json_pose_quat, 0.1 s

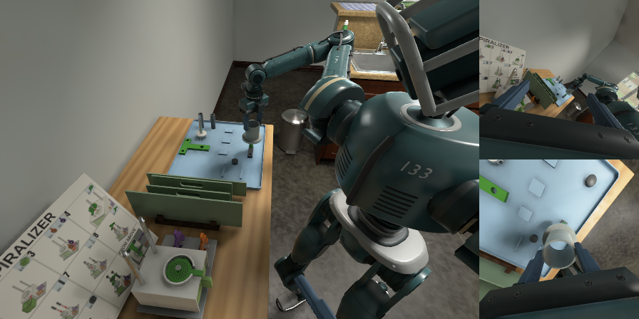R 101 -526 160, 0 0 -100, -98 -19 0, 58. L 483 135 423, -7 -99 -10, -91 2 42, 110. Base. Camera 537 190 715, -35 -66 -66, -89 46 1
{"right": {"position": [0.101, -0.526, 0.160], "rotation": [0.001, -0.771, 0.637, 0.000], "gripper": 0.058}, "left": {"position": [0.483, 0.135, 0.423], "rotation": [0.576, 0.611, -0.421, 0.343], "gripper": 0.110}, "base": [0.000, 0.000, 0.000]}

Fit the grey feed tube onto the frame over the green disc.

{"right": {"position": [0.136, -0.479, 0.182], "rotation": [0.004, -0.811, 0.585, 0.002], "gripper": 0.048}}
